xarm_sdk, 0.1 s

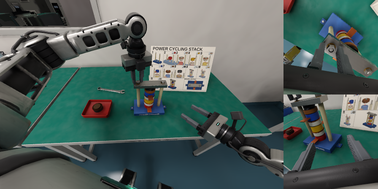R 411 -108 130, 57 81 -17, 82 -57 0, 68. L 449 149 221, 0 0 -100, 68 -73 0, 25. Base. Head 17 46. Camera 117 24 491, 66 21 -72, 30 -95 0
right.set_servo_cartesian([410.8, -107.7, 130.0, 179.6, -80.3, 55.3])
right.set_gripper_position(528)
left.set_servo_cartesian([449.0, 148.9, 220.5, 179.9, -0.2, 42.8])
left.set_gripper_position(194)
base.move(0.0, 0.0, 0.0)
head.move(17.5, 45.9)

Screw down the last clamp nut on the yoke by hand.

right.set_servo_cartesian([410.7, -107.7, 130.0, 179.8, -80.3, 55.1])
left.set_servo_cartesian([449.1, 148.8, 220.2, 179.9, -0.2, 69.8])
head.move(17.3, 45.7)
